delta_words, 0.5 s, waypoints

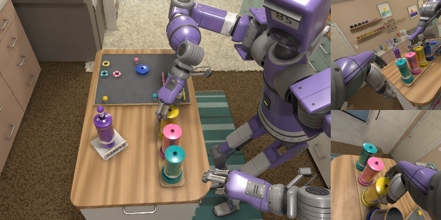R 49 693 576, 0 100 0, -65 0 -76, 56, tips 15 10 124, 23 81 125, 6 81 125, -10 43 56. L 183 625 270, -29 91 30, 89 37 -27, 85, tips 15 4 124, 24 -97 125, 7 -97 125, -10 -40 66. Base. Camera 849, 4 76 64, 100 -5 0

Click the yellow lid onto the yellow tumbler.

R left 1 down 16 close 15t504544488i498476495m500478493r500500500 L right 0t500500500i500500500m500500500r500500500 B500500500
